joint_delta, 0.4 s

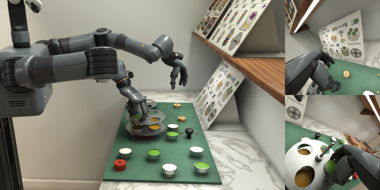R joints 93 48 -92 125 69 -101 145, 497 -63 117, 0 1 -100, 65 -76 -1, 45, tips 17 15 124, 26 77 125, 6 77 125, -14 43 57. L joints 98 33 -88 75 69 -89 102, 709 55 216, 0 0 -100, -76 -65 0, 59, tips 16 -9 123, 27 -85 125, 6 -84 124, -13 -40 67. Torso joints 652. Base. Camera 344 -1139 561, 15 94 -31, 99 -16 0

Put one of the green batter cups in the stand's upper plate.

R502502503501502499497511t500494500i501507500m500507500r500499502 L500500500500500500500499t500500500i500500500m500500500r500499499 B500500500
